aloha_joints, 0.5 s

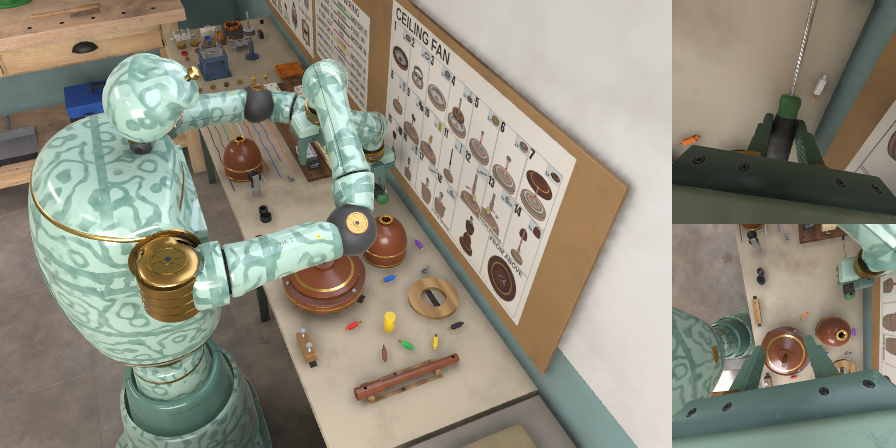R joints 95 3 -58 91 143 -139 -135, 423 60 337, -3 24 -97, 99 11 -1, 55. L joints 83 23 -85 57 103 -90 -27, 635 194 61, 11 -3 -99, 99 3 11, 30. Torso joints 311. Base. Camera 104 -901 1103, 25 67 -70, 93 -36 -1
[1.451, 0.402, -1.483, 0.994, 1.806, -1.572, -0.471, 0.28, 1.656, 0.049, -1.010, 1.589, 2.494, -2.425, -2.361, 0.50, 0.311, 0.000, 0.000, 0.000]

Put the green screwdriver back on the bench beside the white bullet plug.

[1.405, 0.346, -1.491, 0.891, 1.736, -1.512, -0.528, 0.00, 1.656, 0.049, -1.009, 1.589, 2.494, -2.424, -2.361, 0.50, 0.311, 0.000, 0.000, 0.000]
